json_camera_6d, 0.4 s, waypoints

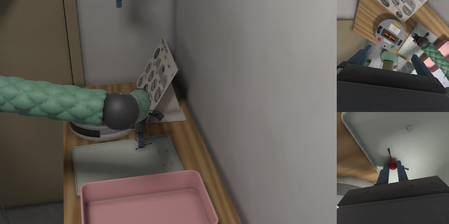R -116 127 1994, 0 86 51, 8 50 -86, 22. L -227 -457 1923, 0 86 51, 50 44 -75, 110. Camera 1921, 0 -86 -50
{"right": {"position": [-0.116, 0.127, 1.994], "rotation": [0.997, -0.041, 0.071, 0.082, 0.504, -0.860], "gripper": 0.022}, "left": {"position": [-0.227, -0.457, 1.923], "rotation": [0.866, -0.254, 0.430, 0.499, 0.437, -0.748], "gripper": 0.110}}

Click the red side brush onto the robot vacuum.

{"right": {"position": [-0.119, 0.107, 1.985], "rotation": [0.996, -0.046, 0.077, 0.090, 0.503, -0.860], "gripper": 0.001}, "left": {"position": [-0.226, -0.456, 1.923], "rotation": [0.866, -0.254, 0.430, 0.499, 0.437, -0.748], "gripper": 0.110}}
